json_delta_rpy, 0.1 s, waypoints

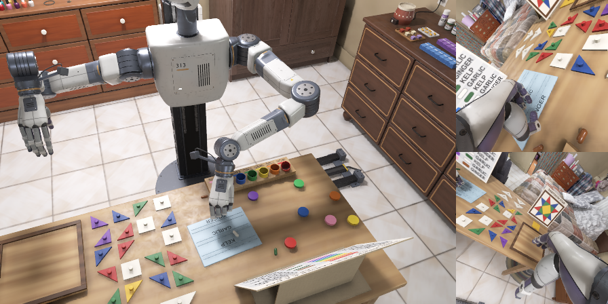R 355 -494 277, 0 0 -100, 100 0 0, 96, tips 15 -12 123, 21 106 124, 4 106 125, -13 107 122, -28 104 102. L 577 -30 33, 1 0 -100, -91 42 0, 9, tips 18 -30 106, 18 -64 108, 7 -43 74, -10 -40 66, -22 -39 60. Base. Camera 1266 -197 1025, -68 20 -71, 27 96 1

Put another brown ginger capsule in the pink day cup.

{"right": {"position": {"x": -0.4, "y": 0.3, "z": 0.2}}, "left": {"position": {"x": -26.4, "y": 55.6, "z": 14.6}, "rotation": {"roll": -0.2, "pitch": 0.2, "yaw": -11.2}, "grip": 0.10, "thumb": {"thumb_x": 0.0, "thumb_y": 0.7, "thumb_z": 0.1}, "index": {"index_x": 0.0, "index_y": -0.6, "index_z": 0.0}, "middle": {"middle_x": 0.0, "middle_y": -0.3, "middle_z": -0.4}, "ring": {"ring_x": -0.1, "ring_y": -0.2, "ring_z": -0.6}, "little": {"little_x": 0.3, "little_y": 0.0, "little_z": 0.0}}, "base": {"forward": 0.0, "left": 0.2, "turn_left": 0.0}}
